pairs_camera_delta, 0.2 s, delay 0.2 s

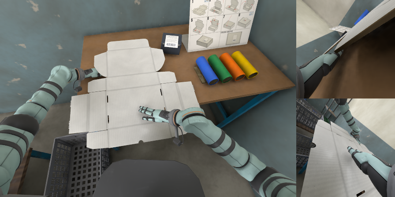R 32 101 573, -18 42 89, -82 -56 10, 24, tips 47 87 62, 22 120 81, 4 127 88. L -268 -119 741, 30 28 91, -72 70 2, 23, tips 46 -87 62, 22 -117 85, 4 -129 86. Base. Head 2 50. Camera 1335, 0 -52 -85

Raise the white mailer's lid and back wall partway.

R: position x=-37 y=-16 z=+39 rotation rx=+1.7 ry=+0.9 rz=+5.3 grip=+1 thumb thumb_x=+1 thumb_y=+0 thumb_z=+0 index index_x=+0 index_y=+0 index_z=+0 middle middle_x=+0 middle_y=+2 middle_z=-2 | L: position x=-1 y=+0 z=+0 rotation rx=+0.0 ry=+0.1 rz=+0.0 grip=+1 index index_x=+0 index_y=-3 index_z=-4 middle middle_x=+0 middle_y=+0 middle_z=+0 | base forward=+0 left=+0 turn_left=+0.0
